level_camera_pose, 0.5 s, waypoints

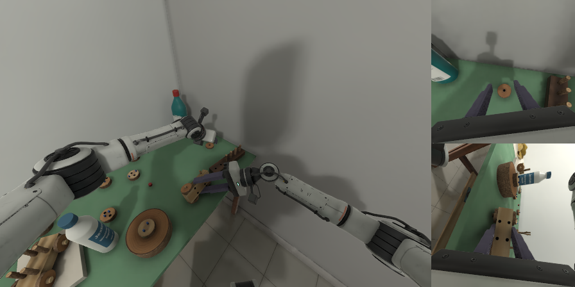R -62 494 293, -93 37 4, -35 -91 23, 43. L -33 489 550, 21 77 61, 94 0 -33, 61. Base. Head -6 43. Camera 1257, 0 68 73, 100 0 0
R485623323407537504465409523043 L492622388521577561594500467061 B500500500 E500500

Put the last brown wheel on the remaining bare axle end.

R485624323407537504464409523033 L492629388521577561594500467061
